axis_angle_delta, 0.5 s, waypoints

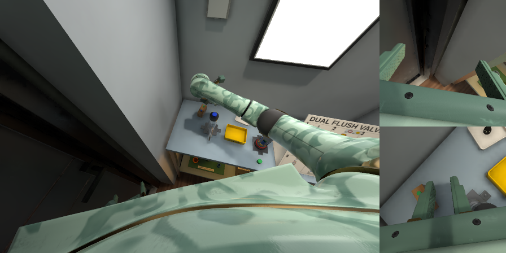R 543 -249 166, 29 -52 -80, -87 -49 0, 24. L 211 241 23, 76 20 -61, 25 -97 -1, 110. Base. Camera 93 -15 670, 53 -11 -84, -21 -98 0

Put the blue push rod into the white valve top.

right position: 3.0 6.2 -6.8; rotation: -0.44 -0.39 0.81 20.3
left position: 0.0 0.0 0.0
base: 0.0 0.0 0.0
